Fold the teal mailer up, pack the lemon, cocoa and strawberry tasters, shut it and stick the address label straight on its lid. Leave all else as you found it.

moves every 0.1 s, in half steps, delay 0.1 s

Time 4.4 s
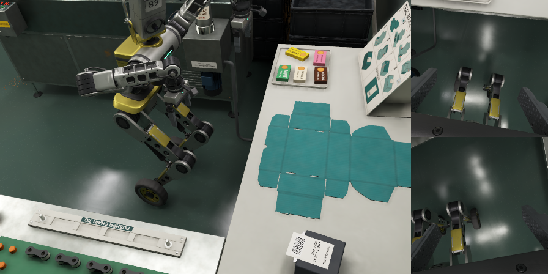C545 R452742524500600500460500408110e381690516 L517720604500600500460500408110e490677669

hold
R500496500 L500496500
R500488500e500488500 L500488500e500488500
R500476500e500474500 L500476500e500474500
R500464500e500464500 L500464500e500462500
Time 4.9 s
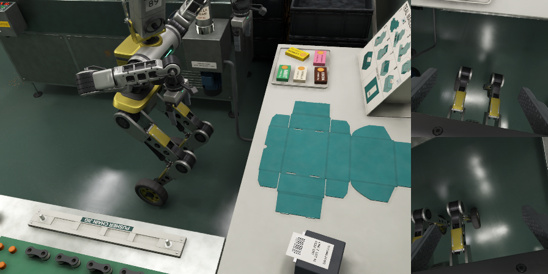C545 R452738524500600500460500408110e381687516 L517716604500600500460500408110e490675669

R500454500e500458500 L500454500e500458500
R500446500e501454502 L500446500e499456498
R500452500e501454502 L500452500e499458498
R500458500e501458502 L500458500e500458500
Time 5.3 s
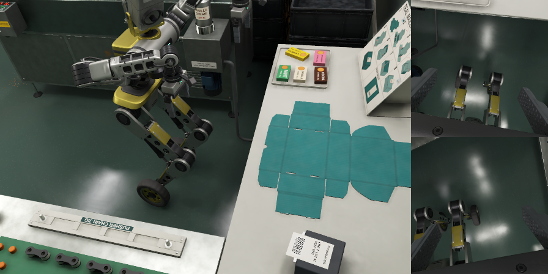C545 R452727524500600500460500408110e381677516 L517705604500600500460500408110e490665669

R500460500e500460500 L500460500e500458500
R500460500e500460500 L500460500e500458500
R500460500e500458500 L500460500e500458500
R500458500e500458500 L500458500e500458500
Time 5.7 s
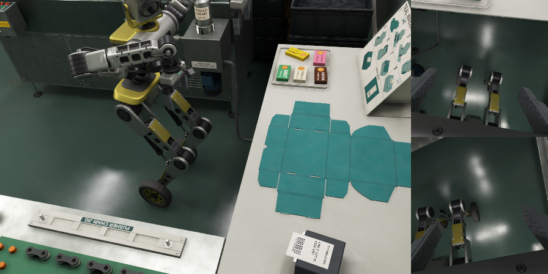C545 R452719524500600500460500408110e381668516 L517697604500600500460500408110e490656669

R500458500e500458500 L500458500e500458500
R500460500e500460500 L500460500e500460500
R500462500e500462500 L500462500e500460500
R500462500e500460500 L500462500e500460500
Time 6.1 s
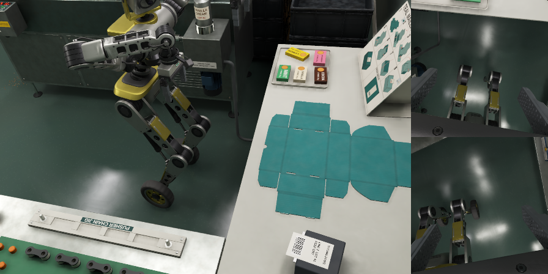C545 R452710524500600500460500408110e381659516 L517688604500600500460500408110e490647669

R500460500e500460500 L500460500e500460500
R500460500e500460500 L500460500e500460500
R500464500e499462498 L500464500e502460501
R500472500e499462496 L500472500e503460503
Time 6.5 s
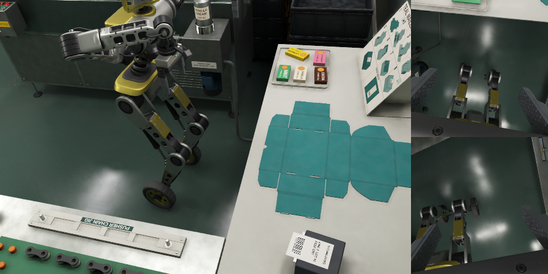C545 R452700524500600500460500408110e381651516 L517679604500600500460500409110e490638669

R500484500e499476498 L500484500e503474503
hold
hold
hold
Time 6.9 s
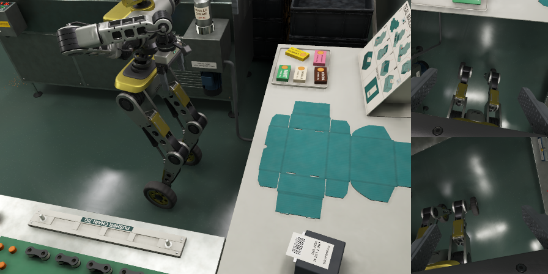C545 R452700524500600500460500408110e381648515 L517678604500600500460500408110e490635670

hold
L500498500
B500500498
B500500491
B500500479
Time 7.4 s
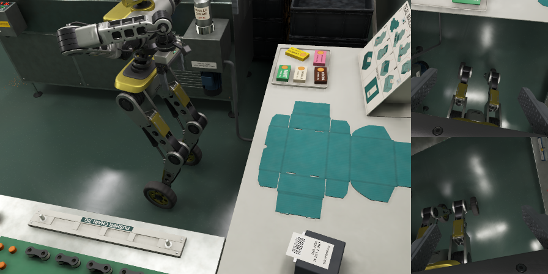C545 R450699523500600500458500409110e379647516 L517677602500600500458500409110e491635669

B500500466
R498500499 B500500455
L499500498 B500500445
B500500437
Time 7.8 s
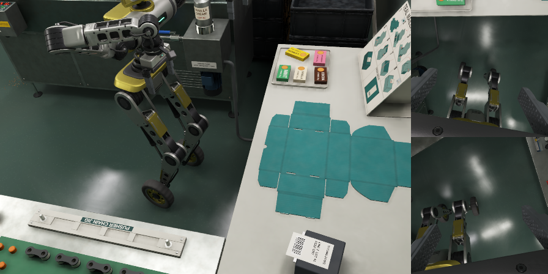C545 R437699519500600500447500415110e365648520 L513677588500600500447500415110e495635657

L498500499 B500500431
R498500499 B500500426
L499498498 B500500424
B500500425
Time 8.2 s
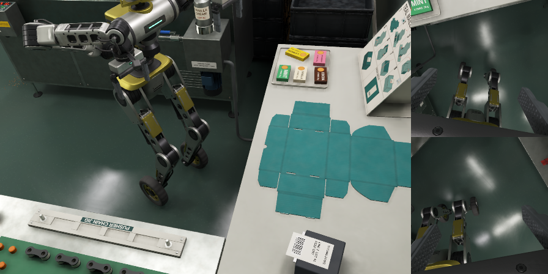C545 R408699515500600500428500431110e341648533 L499677563500600500428500431110e499635637

L500500500 B500500427
B500500432
B500500438
B500500446
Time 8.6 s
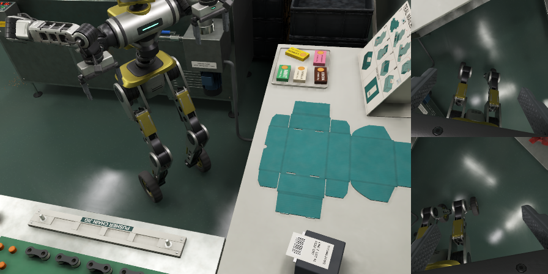C545 R385699517500600500415500447110e322648549 L483677546500600500415500447110e498635618

B500500456
R502500499 L502500501 B500500468
B500500480
R504498501 L502500501
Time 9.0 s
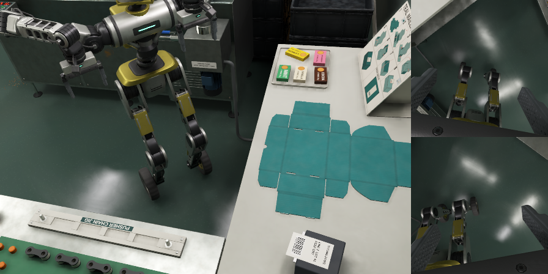C545 R375699519500600500411500454110e314648558 L476677540500600500411500454110e497635608

B505500499
R502500499 B514500501
B524500500
B533500500
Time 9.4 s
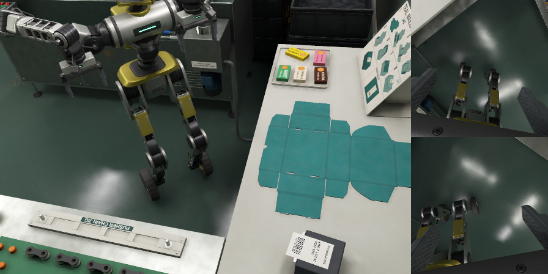C545 R378699515500600500411500454110e317648553 L478677536500600500411500454110e499635604

B542500500
L502500499 B549500501
B555500501
B561500500
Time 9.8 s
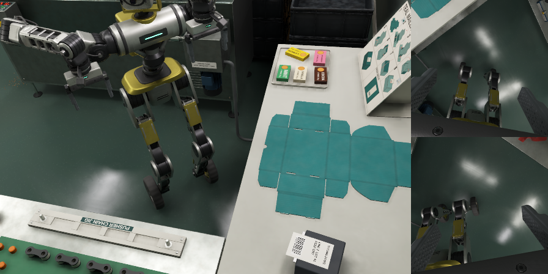C545 R388699496500600500411500454110e327647534 L488677517500600500411500454110e509635585

B565500500
B567500500
B568500501
B568500501
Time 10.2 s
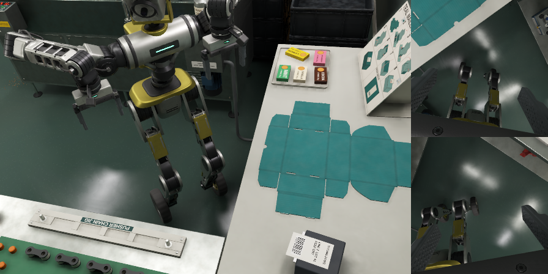C545 R401699470500600500411500454110e340647508 L502677491500600500411500454110e522635559

B566500501
B562500500
B558500500
B552500500
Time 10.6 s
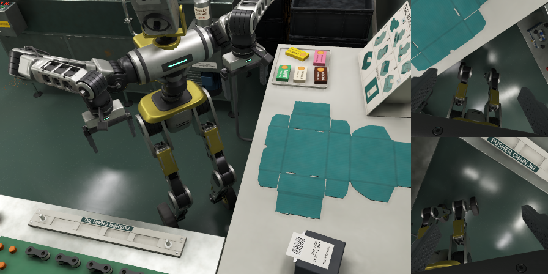C545 R414699445500600500411500454110e353647484 L515677467500600500411500454110e535635535

B545500501
B537500501
B529500500
B520500500
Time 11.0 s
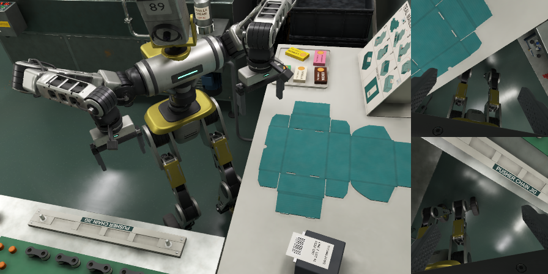C545 R423699429500600500411500454110e361647468 L524677451500600500411500454110e543635520

B510500500
B502500503
B499500512
B499500524
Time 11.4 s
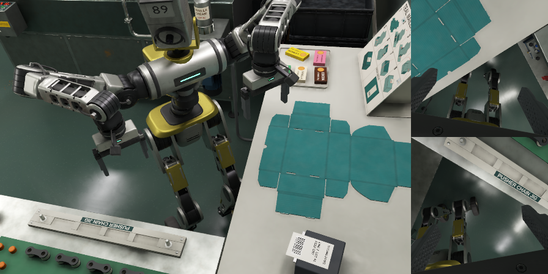C545 R426699427500600500413500452110e363647465 L526677452500600500413500452110e544635519

B500500536
R504500499 B501500547
L502500501 B501500557
B500500564
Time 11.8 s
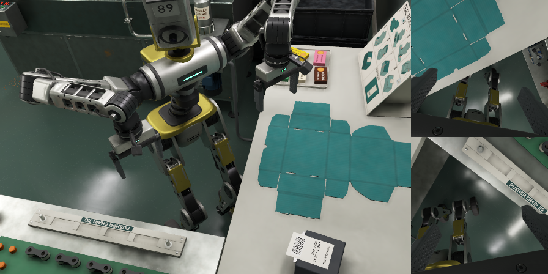C545 R444699424500600500421500439110e375647453 L539677463500600500421500439110e546635532

L501500502 B500500570
L499500502 B500500574
B500500576
B500500576
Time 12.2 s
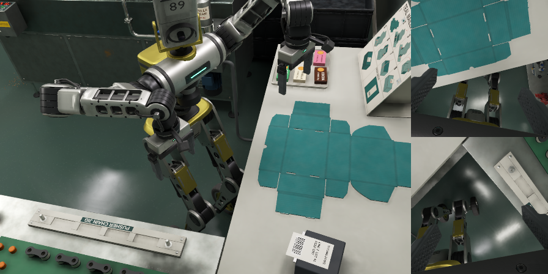C545 R470699425500600500437500423110e396647437 L554677484500600500437500423110e546635552

B500500574
R500500500 B500500570
B500500564
B500500557
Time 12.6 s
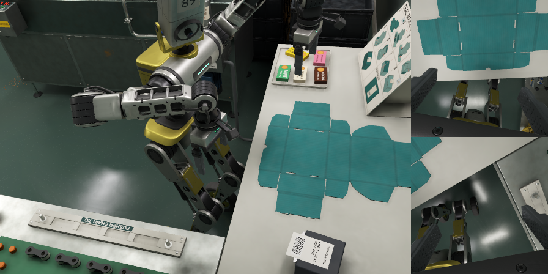C545 R493699430500600500454500411110e419647427 L563677506500600500454500411110e541635572

B500500548
B500500537
R498500499 L499500498 B500500525
B500500513
